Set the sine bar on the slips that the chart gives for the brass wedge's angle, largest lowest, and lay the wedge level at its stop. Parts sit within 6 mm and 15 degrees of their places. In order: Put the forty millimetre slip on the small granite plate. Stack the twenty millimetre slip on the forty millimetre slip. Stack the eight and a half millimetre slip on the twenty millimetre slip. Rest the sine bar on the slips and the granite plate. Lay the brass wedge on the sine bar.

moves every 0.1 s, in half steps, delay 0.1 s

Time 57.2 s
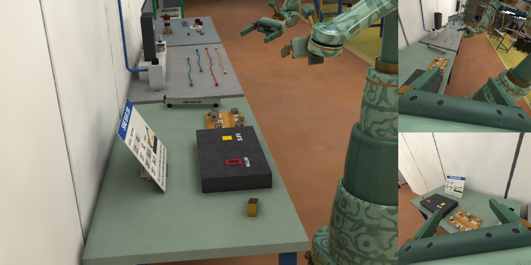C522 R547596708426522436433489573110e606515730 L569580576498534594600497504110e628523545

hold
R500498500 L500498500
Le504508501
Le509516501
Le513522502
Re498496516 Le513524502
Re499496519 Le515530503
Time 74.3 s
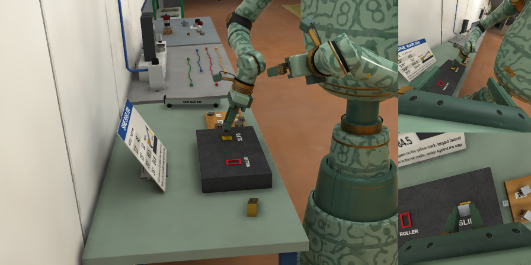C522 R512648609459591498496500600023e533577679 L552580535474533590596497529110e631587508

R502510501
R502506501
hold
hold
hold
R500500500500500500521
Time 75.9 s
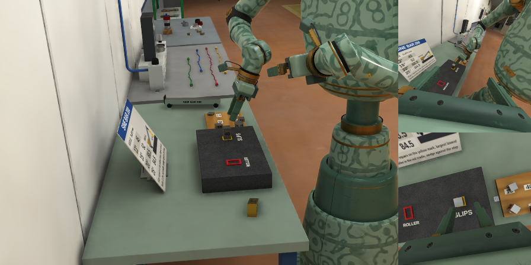C522 R517639618459591497496501600044e532569689 L553580535474533590596497529110e631587508

R446496577502498501500
R426500567500496503500
R421500564500496503500
R428500569500494503500
R442498576499494504500
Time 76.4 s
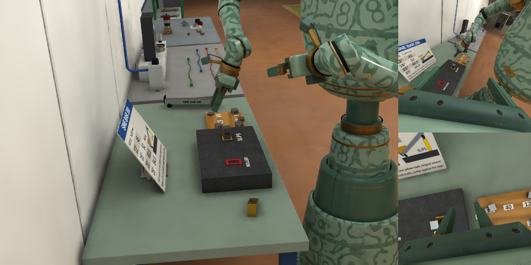C522 R501639635458590496492500600044e527552697 L552580535473533590596497529110e631587508

R476498587499494504500
R513498591499494504500
R543498583499494504500
R565498574499494504500
R575498567500494503500
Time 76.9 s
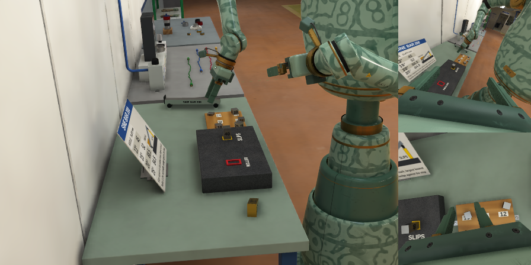C522 R504638659455589493485501599044e525529703 L553580535474533590596497529110e631587508

R579500562500494503500
R580500560499492504500
R580502560499492504500
R577504564499494504500
R572508567499494504500
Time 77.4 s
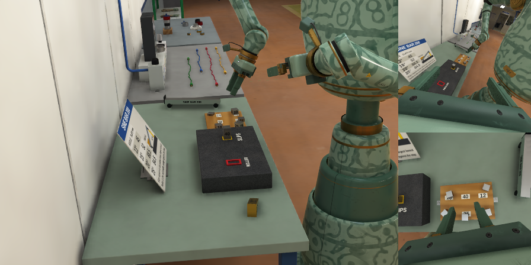C522 R523639674453588489479500598044e526526704 L553580535474533590596497529110e631587508

R559520572499494504500
R541532572
R516546556499496502500
R495554534
R485544514502498501500
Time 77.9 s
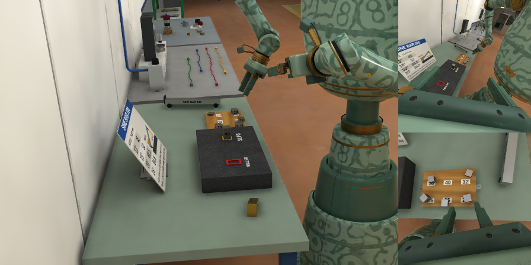C522 R533649691451586486474501597044e532536707 L553580535474534590596497529110e631587508

R486526502
R492510497
hold
R500500500
hold
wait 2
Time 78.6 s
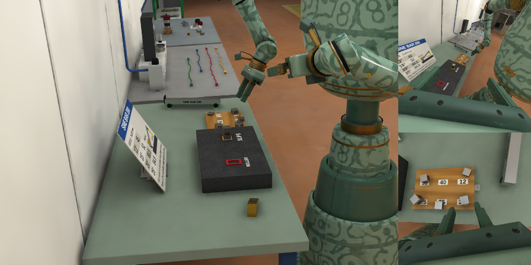C522 R531653692451586486474500597044e533538707 L552580535474533590596497529110e631587508

R497506498
R491514499
R485528497
R481538496
R479540495
R479536495
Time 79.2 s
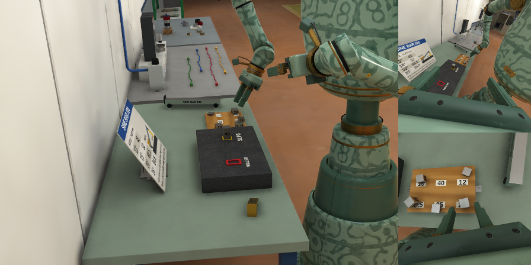C522 R528659691451586486474500597044e535544706 L552580535474533590596497529110e631587508

R485526497
R491514499
R496506499
hold
hold
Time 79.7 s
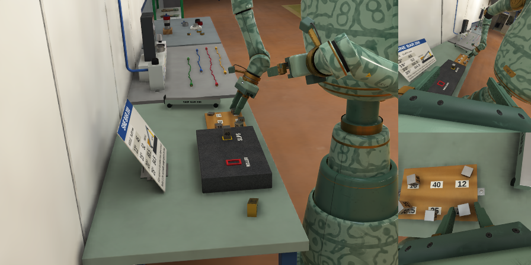C522 R525665690451586487474500597044e536547706 L553580535474533590596497529110e631587508

hold
R502498501500500500473
hold
hold
hold
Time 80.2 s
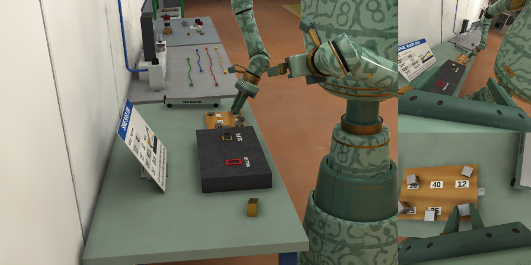C522 R525664690451586487474500597023e536547706 L552580535474533590596497529110e631587508

R500494500
R500486500500500500491
R497472498
R495456494
R485446477
R470444453
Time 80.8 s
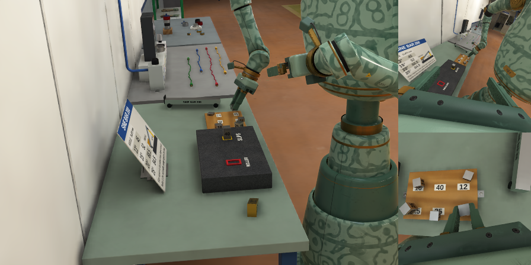C522 R524657689451586487474500597023e532539706 L552580535474533590596497529110e631587508

R457450434500502500500
R449460424500504500500
R448470418500506500500
R447476417500508500500
R448480415498508499500
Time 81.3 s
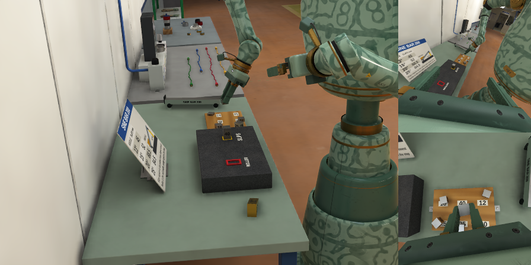C522 R512646670451586489478500598023e527534704 L552580535474533590596497529110e631587508

R450480412497508500500
R458480408499508502500
R467480406500508500500
R478480405500508500500
R489480403499510502500
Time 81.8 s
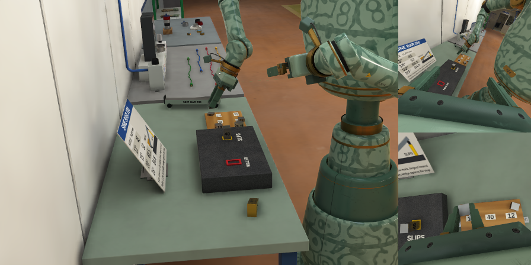C522 R501642648450586492485500599023e527541701 L552580535474534590596497529110e631587508

R509480403499510502500
R528482404500508500500
R539484409500506500500e506582450
R545488414500506500500e511582444
R545498424e518576444
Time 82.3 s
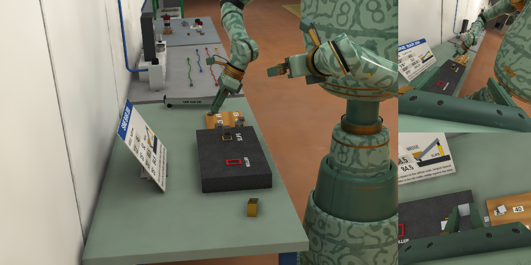C522 R504637623449586496493501600023e528562691 L552580535474534590596497529110e631587508

R538508441499502502500
R524516463
R510520483
R504516495
hold
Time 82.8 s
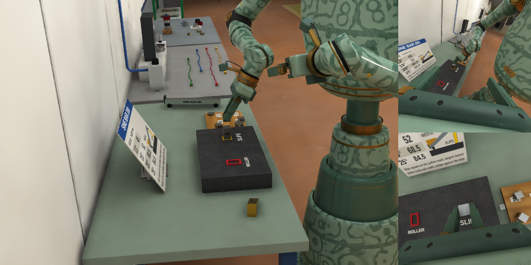C522 R513640609448586497496501600023e532576681 L553580535474533590596497529110e631587508

hold
hold
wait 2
R499504502
R497510500
R498514499500502500500
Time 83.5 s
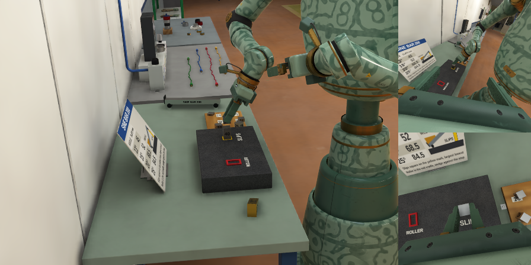C522 R512642609448586497495501600023e533576681 L552580535474533590596497529110e631587508

R501514498
R503512500
R502508501
hold
hold
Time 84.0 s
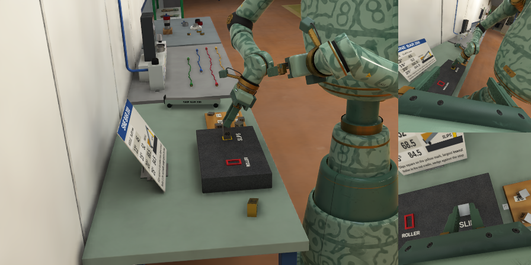C522 R512644609448586497496501600023e533577680 L553580535474533590596497529110e631587508

hold
R502502501501500498521
R502500501
hold
hold
R504490501
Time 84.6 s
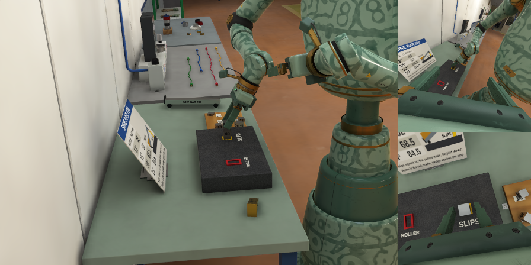C522 R512645609449586498496500600044e533577680 L552580535474533590596497529110e631587508

R509480501
R510464510
R502452521
R470464538500502500500
R437484556500504500500
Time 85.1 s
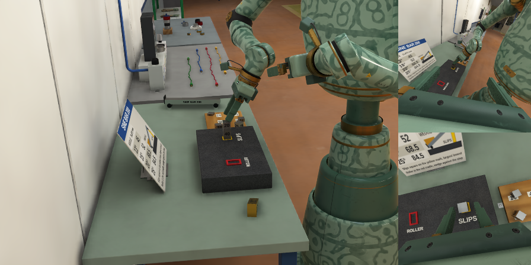C522 R513636612449586498496501600044e531572685 L553580535474533590596497529110e631587508

R429500570500508500500
R443510582500510500500
R466514594500514500500
R486512601500516500500
R501512604500516500500
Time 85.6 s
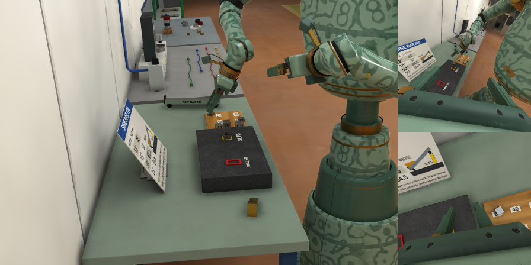C522 R499637631449586501504501600044e527557694 L552580535474533590596497529110e631587508

R513514604500516500500
R522514602500516500500
R527512602500516500500
R529514600502516501500
R529516600502516501500
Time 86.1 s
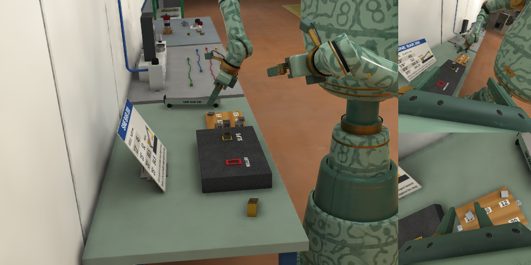C522 R503641661450586509520501598044e527538703 L553580535474533590596497529110e631587508

R526520600500516500500
R521522597500516500500
R513530584501514498500
R505534565501510498500
R497532538500506500500
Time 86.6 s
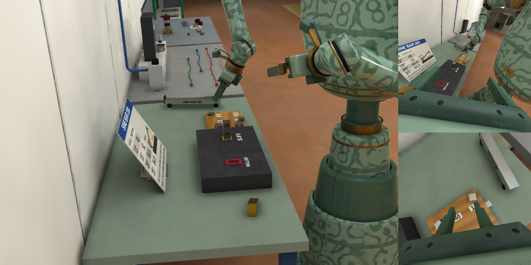C522 R508647684452586515532501595044e528534704 L553580535474533590596497529110e631587508

R492524514
R493510502502502501500
R497502500
hold
hold
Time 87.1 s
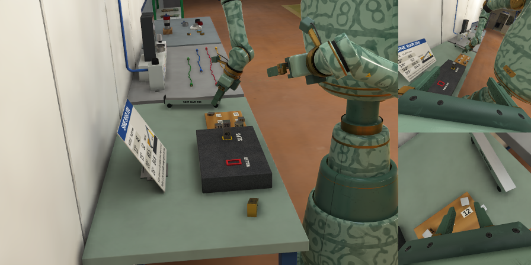C522 R507653689452586517535501594044e529538704 L552580535474533590596497529110e631587508

hold
R497506500
R493514502
R486526505
R480538507
R477540508
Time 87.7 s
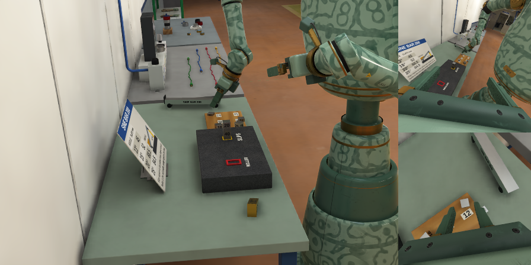C522 R505656689452586517535501594044e530540704 L553580535474533590596497529110e631587508

R480536507
R486526505
R492516504
hold
hold
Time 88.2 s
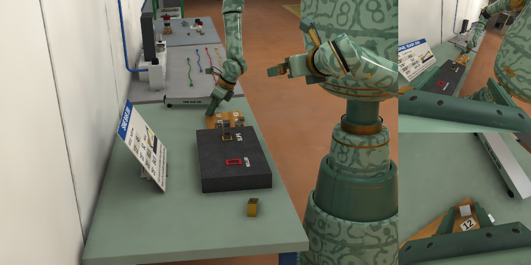C522 R500664691452586517535501594044e532548703 L552580535474534590596497529110e631587508

hold
hold
R500500500500500500473
hold
hold
hold
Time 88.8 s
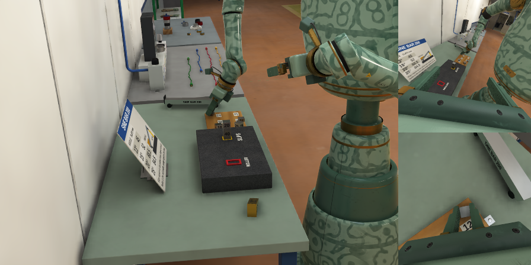C522 R500664691452586517535501594023e532548703 L552580535474533590596497529110e631587508

R503498500
R503490500500500500492
R500478500
R499460494
R499446482
R496440455500498500500
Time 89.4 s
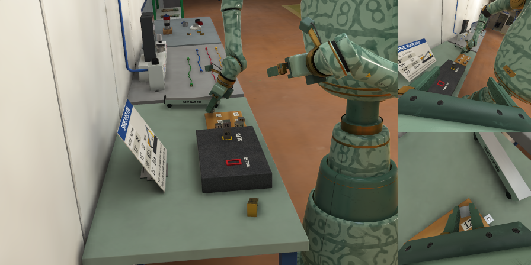C522 R500658690452586517535501594023e530541704 L552580535474533590596497529110e631587508

R493442428500494500500
R492452410500490500500
R492460403500488500500
R494468396500486500500
R493472394500482500500
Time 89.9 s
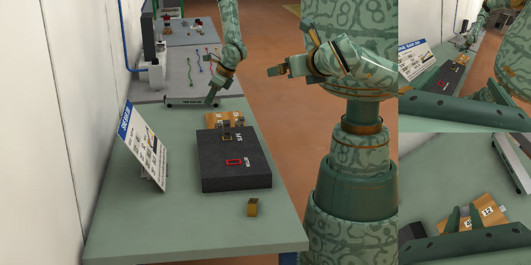C522 R499645669451586514528501596023e527539702 L552580535474533590596497529110e631587508

R496474393498482499500
R500474394498482499500
R505474395499482502500
R510474394499480502500
R519474395500482500500e496558465
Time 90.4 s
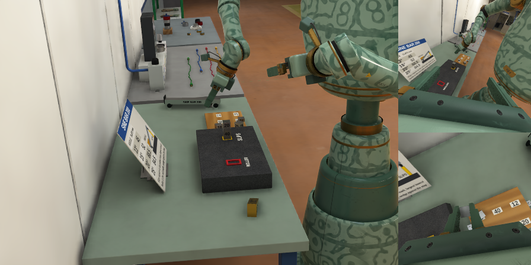C522 R499638640449586505512501599023e527553697 L552580535474534590596497529110e631587508

R529474400500482500500
R538476404499484502500
R545480411499488502500
R541494426500492500500
R532510442500494500500
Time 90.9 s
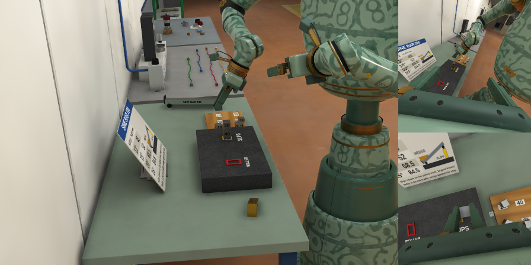C522 R508632615448586499498500600023e529570684 L552580535474534590596497529110e631587508

R518520469
R507518490
R502512501
R502504501
hold
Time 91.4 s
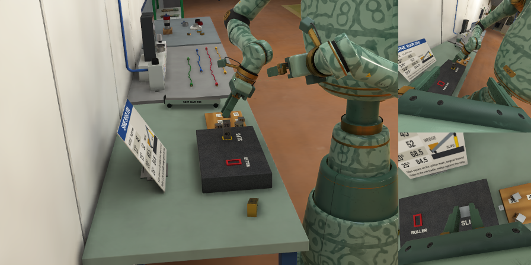C522 R512636609448586498496500600023e531575681 L552580535474534590596497529110e631587508

hold
hold
R499504502
R499510502
R500514500
R500514500
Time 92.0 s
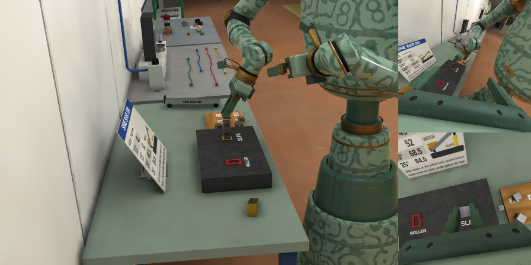C522 R511638609448586498496500600023e531575680 L552580535474533590596497529110e631587508

R500512500
R500508500
hold
hold
hold
R502500501498500499527
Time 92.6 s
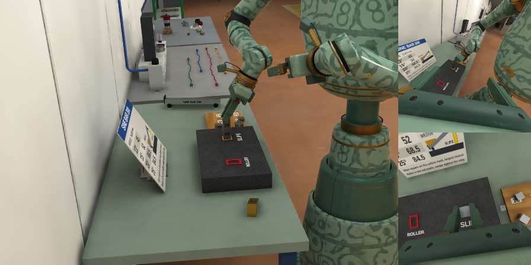C522 R511640609448586498496500600023e531575680 L553580535474533590596497529110e631587508

hold
hold
R500496500
R506490499
R510480503
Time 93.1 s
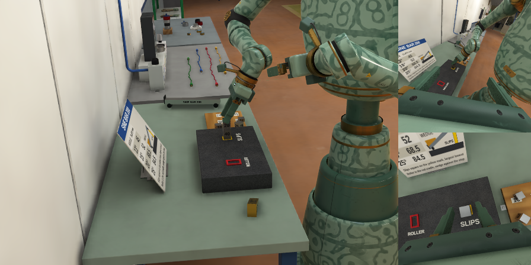C522 R512639609449586497496501600050e531575681 L552580535474533590596497529110e631587508

R513464517
R507452535
R482466561502502501500
R456488581
R445506593502502501500
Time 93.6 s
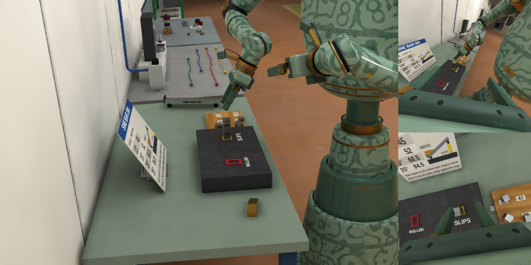C522 R509631621448586498497501600050e528563691 L553580535474533590596497529110e631587508

R448512596500504503500
R457512600499506504500
R463512602499506504500
R467512607501506506500
R470512606501506506500
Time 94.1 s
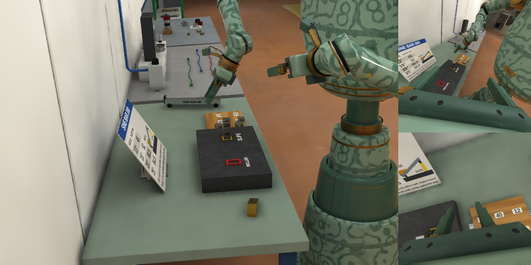C522 R498634645446584499500501600050e526543700 L553580535473533590596497529110e631587508

R475512606501506506500
R480512606501506506500
R481512607501508506500
R480512609501508506500
R481512607501506506500
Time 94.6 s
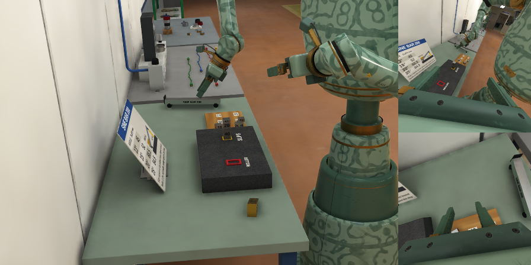C522 R490638677441581503507501600050e525527703 L553580535474533590596497529110e631587508

R481512607502506507500
R483512609502506507500
R481512607500506507500
R483512609501506506500
R483512604501506506500
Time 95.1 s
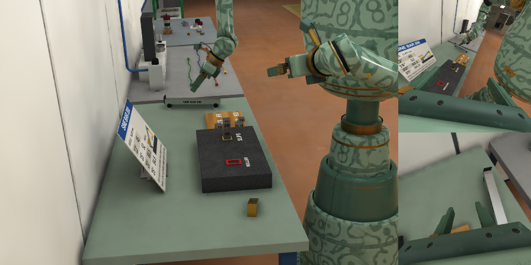C522 R485642706437578507512500599050e526527703 L552580535474533590596497529110e631587508

R485512595
R487510582500504503500
R491506560
R496502536
R498500516
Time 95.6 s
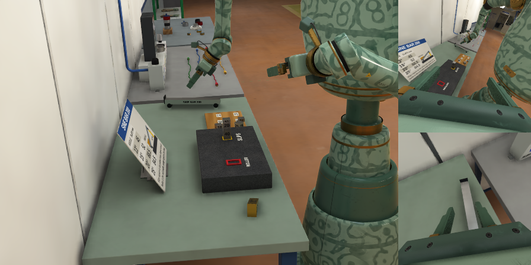C522 R482644724436577509514501599050e528532704 L552580535474534590596497529110e631587508

hold
hold
hold
hold
R500510500
R500524500
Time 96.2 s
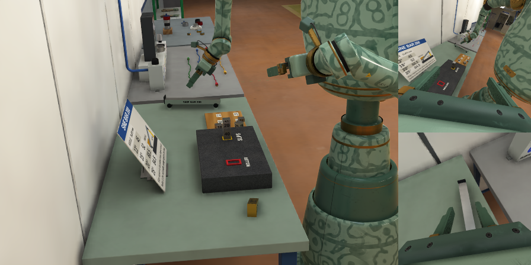C522 R482644725436577509514500599050e528533705 L552580535474533590596497529110e631587508

R500546500
R500564500
R500568500
R501562498
R503546500
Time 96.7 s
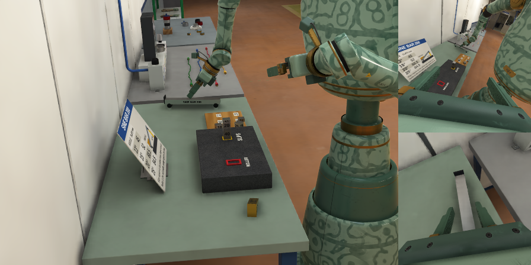C522 R481659725436577509514500599050e534550703 L552580535474534590596497529110e631587508

R503528500
R500512500
hold
hold
hold
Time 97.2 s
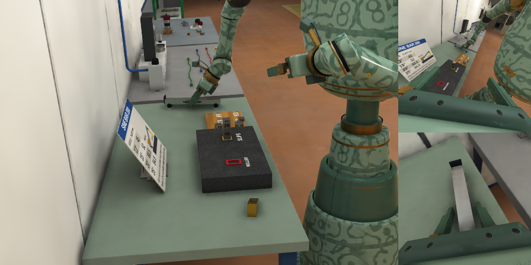C522 R482664725436577509515500599050e536555702 L552580535474534590596497529110e631587508

R502498501500500500470
hold
R500500500
hold
R500494500
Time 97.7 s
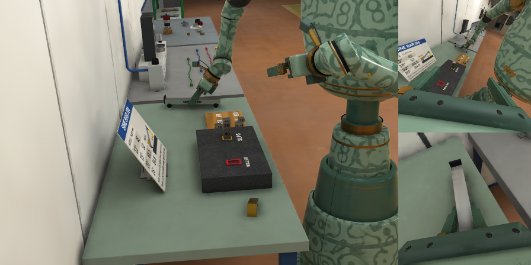C522 R482664726436577509515500599030e536555702 L553580535474533590596497529110e631587508

R500486500
R498468496
R499442492
R500424473502496504500
R510416443502488501500
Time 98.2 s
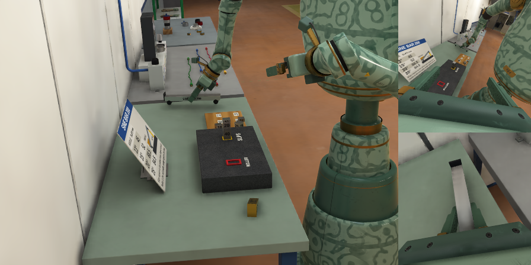C522 R482659724437577509515500599030e534549704 L552580535474534590596497529110e631587508

R513430418501478498500
R512448405500470497500
R518466397501466496500
R518468394501464496500
R519470393501462496500
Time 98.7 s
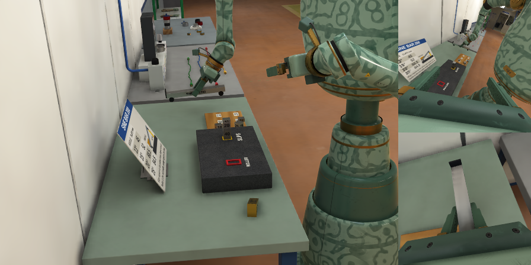C522 R487647701441580495491500600030e527532704 L552580535474534590596497529110e631587508

R519470393500462497500
R520470394501464498500
R520470394502464497500
R523470393502464497500
R523470393502464497500
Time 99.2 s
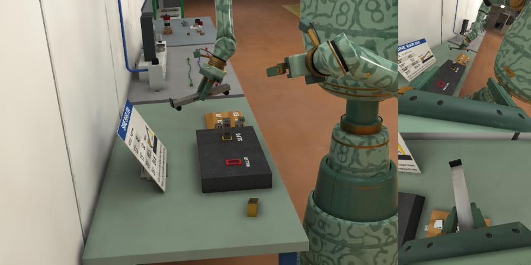C522 R493643671452584476455500589030e525527703 L552580535474534590596497529110e631587508

R522470395502464497500
R522470395502464497500
R525470394502464497500
R527472396502462497500
R527472396503462500500
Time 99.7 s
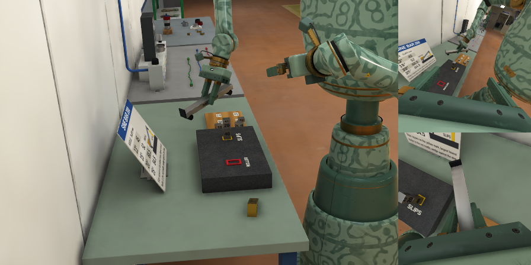C522 R499639646466588467430500571030e525528702 L552580535474534590596497529110e631587508

R524472396503464500500
R524470396501464498500e492540484
R523470398501464498500
R523470398503464500500
R523470400503464500500
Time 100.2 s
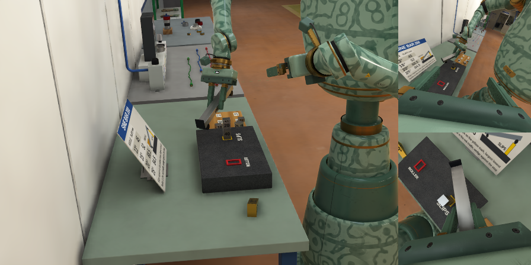C522 R505635619481591462410499543030e524540699 L552580535474534590596497529110e631587508

R524470399502464501500
R525470402502464501500
R523476403503464500500
R522486405503466500500
R519502420500472500500
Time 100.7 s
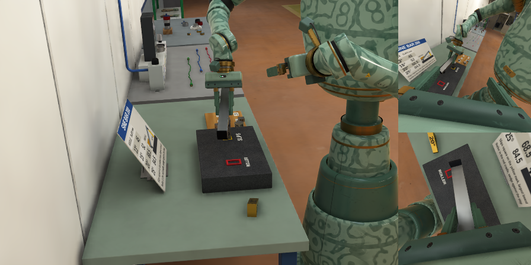C522 R512631590497594465400499507030e517561679 L552580535474534590596497529110e631587508

R516522447499480502500
R508530476499488502500
R504522495
R500506503
R501496506
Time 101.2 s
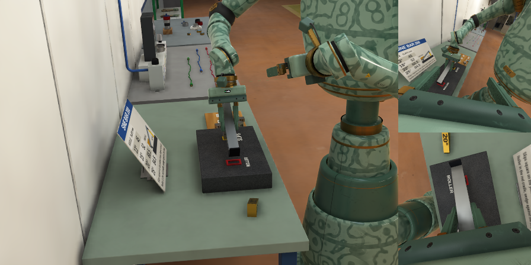C522 R514640583500594465400499496030e518568671 L552580535474534590596497529110e631587508

hold
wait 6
R502486501
hold
R504486501
R503486502
